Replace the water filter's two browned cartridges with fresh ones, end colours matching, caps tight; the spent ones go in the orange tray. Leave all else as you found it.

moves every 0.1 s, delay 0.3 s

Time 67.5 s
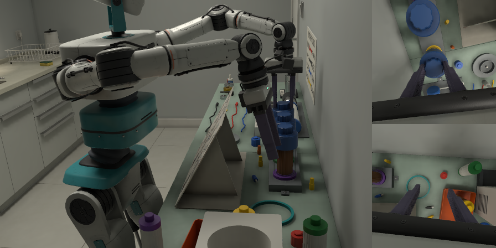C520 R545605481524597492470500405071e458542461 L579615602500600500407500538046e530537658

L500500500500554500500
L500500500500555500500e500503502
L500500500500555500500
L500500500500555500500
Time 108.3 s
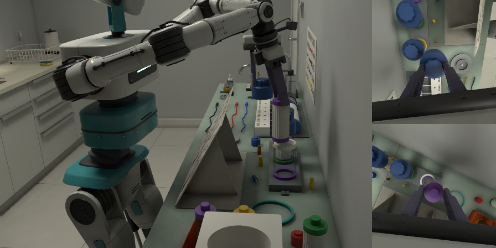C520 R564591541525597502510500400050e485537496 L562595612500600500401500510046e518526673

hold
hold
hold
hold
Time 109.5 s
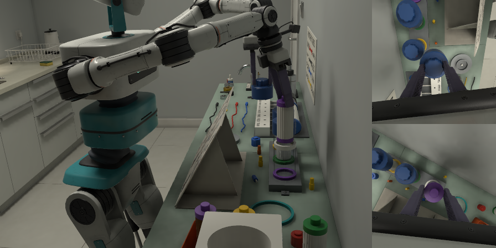C520 R568594545525597503514500401050e488539503 L562595612500600500401500510046e518526673

R500533499
R500534500
R500534500
R499533501
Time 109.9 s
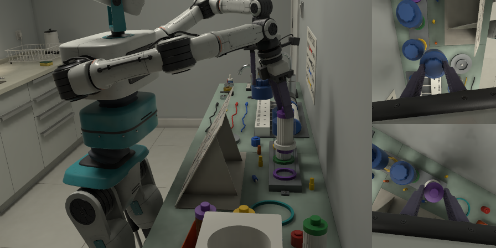C520 R568605545525597503514500401050e488543501 L562595612500600500401500510046e518526673

R499527500
R500520500
R500512500
R500507500500500500522e499501499
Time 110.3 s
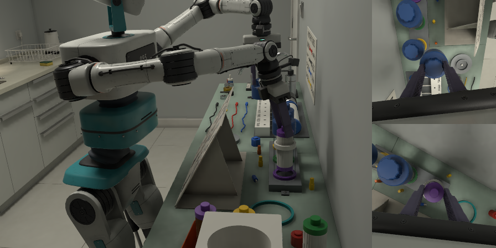C520 R568620545525597503514500401050e489551500 L562595612500600500401500510046e518526673

R500503500e499499499
Re499499500
Le499499500
hold
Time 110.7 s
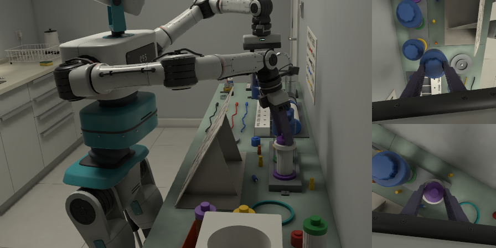C520 R568625545526597503514500401050e489554500 L562595612500600500401500510046e518526673

hold
hold
hold
R500490500
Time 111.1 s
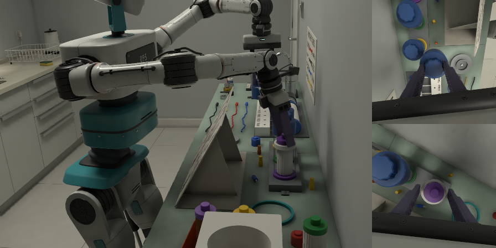C520 R568625545525597503514500401072e489553500 L562595612500600500401500510046e518526673

R499479499
R494469496
R487464492 L500500498
R477467484 L501500490
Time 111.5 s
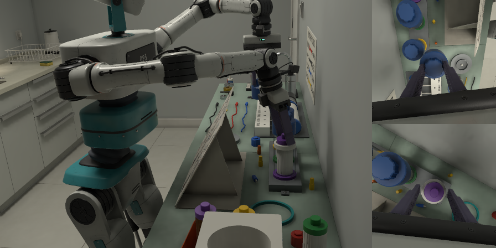C520 R568622545525597503514500401072e489552500 L562595612500600500401500510046e518526673

R467475477 L502499480
R463478474 L503500466
R462479475 L504501455
R461479475 L505501450e514494457
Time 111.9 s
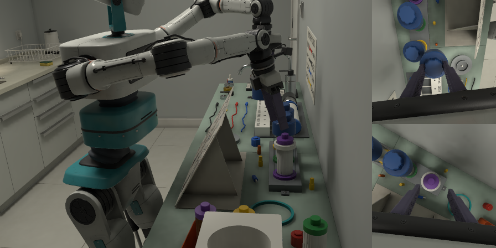C520 R560608540526597503514500401072e485544493 L562595610500600500401500510046e518526672

R461479474 L505500450e511495456
R461480474 L505500450e510498456
R461483474 L505501450e508501455
R461487474 L505501451e506504454
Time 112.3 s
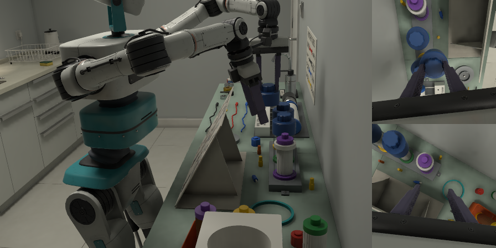C520 R545599531526596503514500401072e473538476 L563595593500600501401500510046e524523656

R460490474 L505500451e503506453
R459493473 L505500451e501509451
R458496472 L505501452e498512451
R458498472 L504501458e495512456
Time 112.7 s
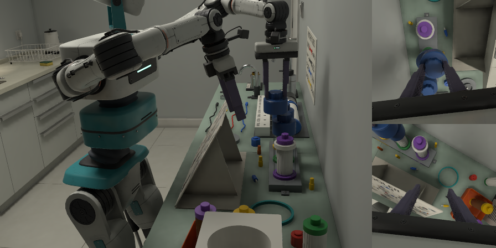C520 R525591519526596503514500401072e458535463 L565595568500600501401500510046e527524635

R459502473 L503500468
R469519480 L502500483
R481535487 L501500495
R489535493
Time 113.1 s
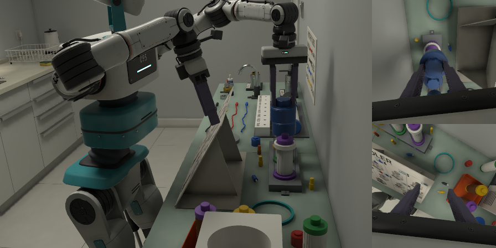C520 R509589508526596503514500401072e440538453 L566596550500600500401500510046e526529613

R493525496
R496513498
hold
hold
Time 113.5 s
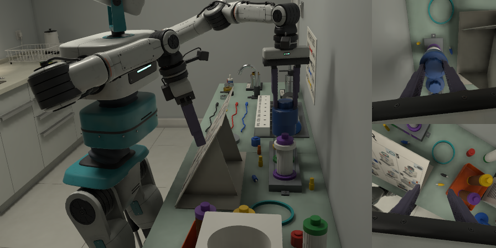C520 R498602502526597503514500401072e428546448 L567596545500600500401500510046e525531608

hold
R500500500
hold
hold
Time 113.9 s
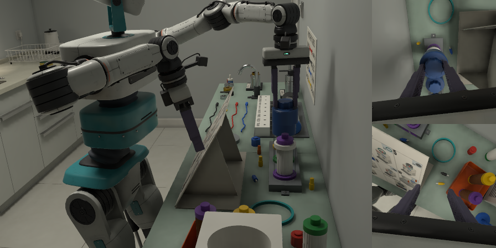C520 R498604501526597503514500401072e427547447 L567596545500600500401500510046e525531608

hold
L501512500
L501525500
R500500499 L500535500
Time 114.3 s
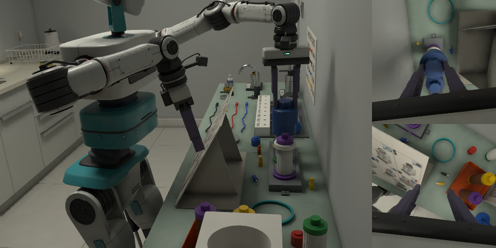C520 R498604501525597503514500401072e427547447 L567596545500600500401500510046e525531608

L500536500
L500528500
L500516500e501504500
L500508500
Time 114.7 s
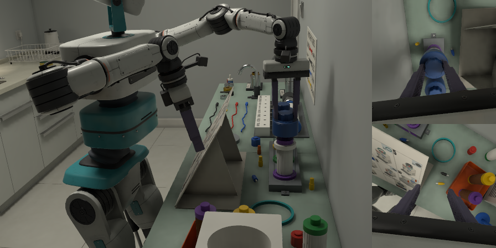C520 R498604501525597503514500401072e427547447 L567605545500600500401500510046e527534609

L500507499
hold
R501501500
hold
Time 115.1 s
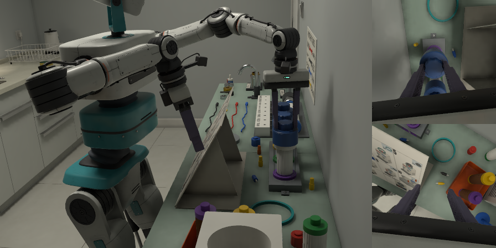C520 R497604501526597503514500401072e426548447 L567613545500600500401500510046e528537609

hold
L499499499
L499489499
L500472500
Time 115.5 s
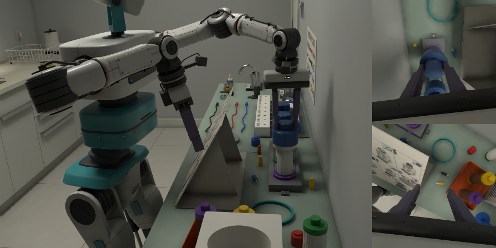C520 R497604501526597503514500401072e426548447 L567613545500600500401500510046e528538609

L500461501
L499467500
L500477500
L500489500
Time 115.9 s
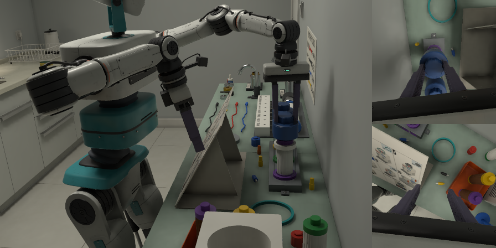C520 R497604501525597503514500401072e426548447 L567605545500600500401500510046e527535609

L500496500
hold
hold
L500513500e501501501
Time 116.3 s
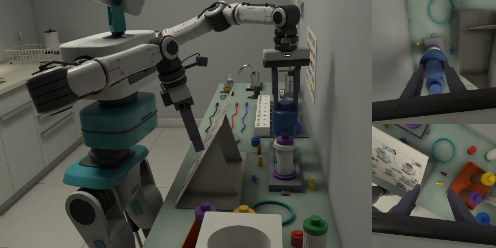C520 R497604501525597503514500401072e427548447 L567597545500600500401500510046e525532608

L500526500
L500533500
L500533500
L500525500
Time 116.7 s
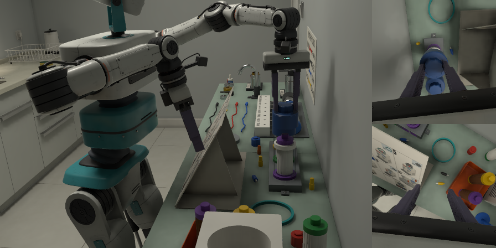C520 R497604501526597503514500401072e427547447 L567601545500600500401500510046e526532608

L500515500
L500508500
L500505500
hold
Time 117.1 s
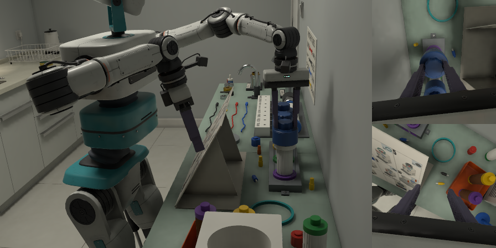C520 R497604501525597503514500401072e426547447 L567613545500600500401500510046e528537609

hold
L501501500500523500500e500500501
L501501500500546500500
L500501500500554500500
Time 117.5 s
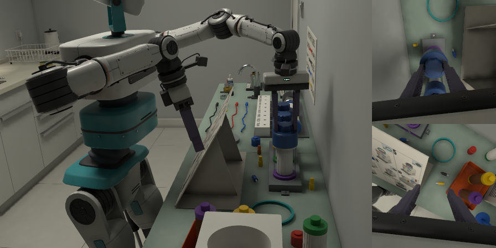C520 R497604501526597503514500401072e426547447 L567615545500600500401500510046e528538609

L500501500500555500500e502505502
L500501500500555500500
L500501500500555500500
L500501500500555500500e501503501
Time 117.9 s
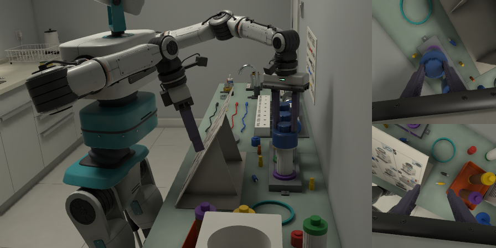C520 R497604501525597503514500401072e426547447 L567615545500600500421500561046e529540610

L500501500500554500500
L500501500500554500500
L500501500500555500500e501503501
L500501500500555500500
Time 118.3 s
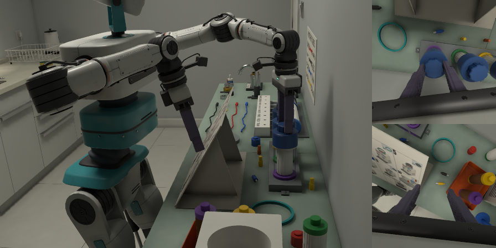C520 R497604501526597503514500401072e426548447 L567615545500600500503500600046e530542610

L500501500500555500500
L500501500500555500500e501504501
L500501500500555500500
L500501501500555500500
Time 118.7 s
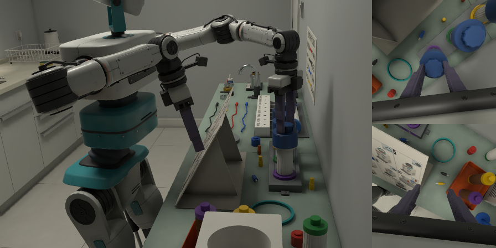C520 R497604501526597503514500401072e426547447 L567615545500600500576500565046e530544611

L500501501500555500500e501502501
L500501501500554500500
L501501500500554499500
L501501500500555499500e501503501
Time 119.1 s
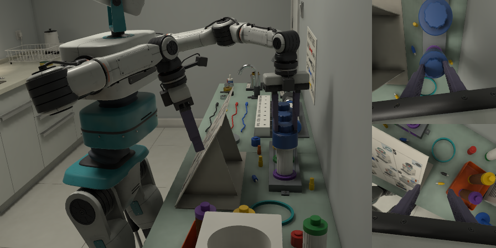C520 R497604501525597503514500401072e426548447 L567615545500600500599500486046e531546611

L501501500500551500510
L501501500500532500500
hold
hold
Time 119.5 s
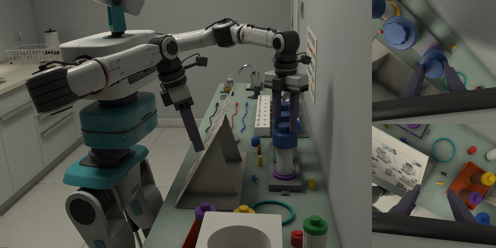C520 R497604501525597503514500401072e426547447 L567615545500600500557500418046e531547611

L500499500500496499500
L500499500500477499500
L500500500500456500500e499496499
L500500500499447500500
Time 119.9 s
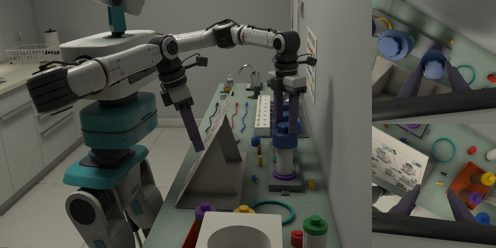C520 R497604501525597503514500401072e427547447 L567616545500600500542500409056e531548611

L500499500499445500500e500495500
L500500500500445501500
L500500500500445501500
L499501500500445500500e499495499
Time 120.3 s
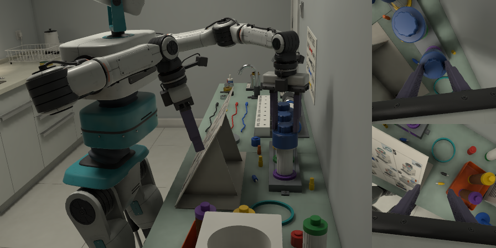C520 R497604501525597503514500401072e426547447 L567615545501600500588499453056e531546612

L500500500500445500500
L500499499500446500500
L500500500500446500500e499497499
L500500500500445500500
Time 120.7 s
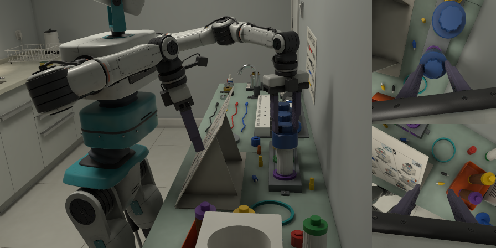C520 R497604501525597503514500401072e426547447 L567616545500600500594500535056e531545611

L499500500500445500500e498494499
L500500500500445500500
L500500500499445500500
L500500500499446500500e498494501
